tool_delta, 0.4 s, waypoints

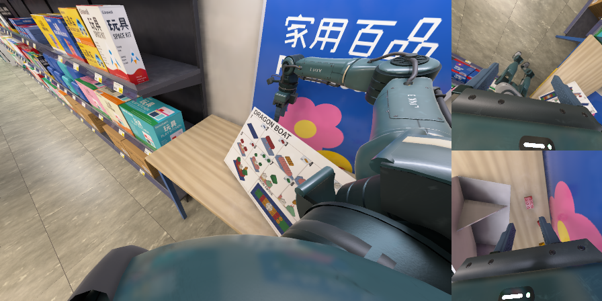R 242 368 591, 2 100 0, 63 -1 78, 50. L -402 58 47, 0 100 -1, 29 1 96, 110. Base. Head -33 45. Camera 580, 0 70 71, 100 0 0

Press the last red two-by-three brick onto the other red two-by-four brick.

R503502660500500502500 L500500500 B500500500 E500500
